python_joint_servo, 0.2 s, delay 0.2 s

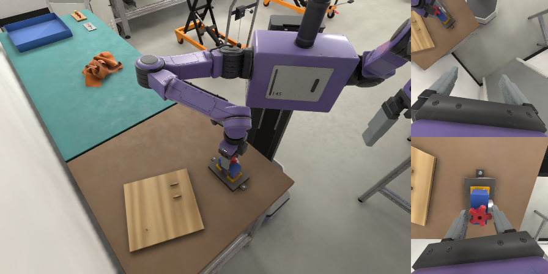R joints 106 70 75 136 -53 -104 41, 362 -217 98, 0 0 -100, -84 54 0, 55. L joints 144 -9 30 31 49 -148 85, 530 63 460, 0 0 -100, 0 100 0, 94. Torso joints 734. Base. Camera 825 -265 787, -63 -6 -78, -10 100 1
right.servo_j([1.857, 1.213, 1.302, 2.367, -0.930, -1.815, 0.708])
right.gripper.move(0.055)
left.servo_j([2.512, -0.164, 0.516, 0.544, 0.852, -2.576, 1.483])
left.gripper.move(0.094)
torso.move(0.734)
base.move(0.000, 0.000, 0.000)

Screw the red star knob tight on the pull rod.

right.servo_j([1.717, 1.220, 1.437, 2.367, -0.937, -1.870, -0.320])
left.servo_j([2.521, -0.160, 0.512, 0.569, 0.831, -2.543, 1.456])
torso.move(0.737)
